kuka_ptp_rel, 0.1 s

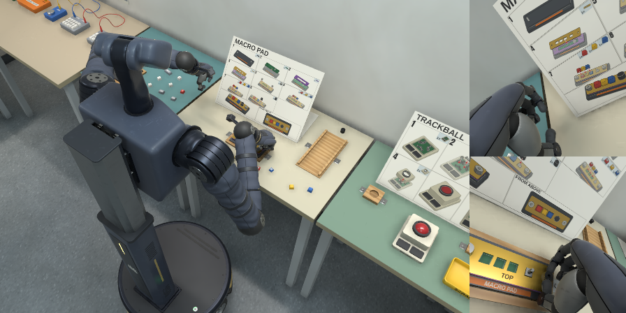R joints 7 20 -31 124 -7 -94 48, 447 -157 20, 0 0 -100, 97 -26 0, 3, tips 17 33 106, 18 60 107, 7 43 69, -10 40 60, -21 40 55. L joints 71 50 -84 116 39 -79 79, 536 189 113, 1 0 -100, -99 -15 -1, 17, tips 17 -24 106, 17 -70 108, 6 -43 74, -10 -40 66, -21 -39 59. Torso joints 697. Base. Camera -413 -671 1236, 50 37 -78, 59 -80 -1

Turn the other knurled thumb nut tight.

R: PTP_REL {A1 0.49, A2 -1.26, A3 -0.61, A4 -0.83, A5 -2.52, A6 -2.72, A7 3.92}
R: GRIP(0.0)
R: SET_index({index_x -0.3, index_y 1.3, index_z 0.7})
R: SET_middle({middle_x 0.0, middle_y -0.1, middle_z -0.9})
R: SET_little({little_x -0.3, little_y 0.2, little_z -1.5})
L: PTP_REL {A1 0.01, A2 -0.02, A3 -0.01, A4 0.14, A5 -0.06, A6 -0.14, A7 0.10}
